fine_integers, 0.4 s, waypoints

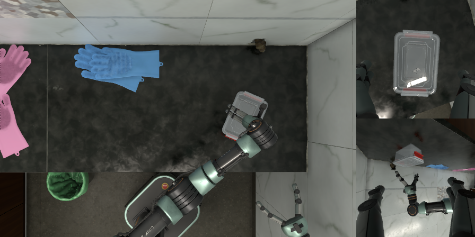R 591 -76 233, 31 87 -39, -95 31 -7, 126, tips 0 -75 146, 12 74 147, -12 74 147. L 742 193 162, 25 10 -96, 37 -93 0, 126, tips 0 92 135, 12 -91 135, -12 -91 135. Camera 524 397 1198, 1 -1 -100, 71 -71 1
59137,-7599,23320,-12424,16279,7462,12610,0,-7493,14557,1151,7369,14672,-1152,7370,14671,74179,19317,16185,-30087,-5830,-4124,12610,0,9189,13456,1151,-9108,13548,-1152,-9108,13548

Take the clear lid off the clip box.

59058,-7568,21423,-12416,16274,7464,12610,0,-7487,14559,1152,7360,14675,-1152,7360,14675,74177,19256,14372,-30086,-5830,-4121,12610,0,9244,13434,1152,-9021,13531,-1152,-9021,13530
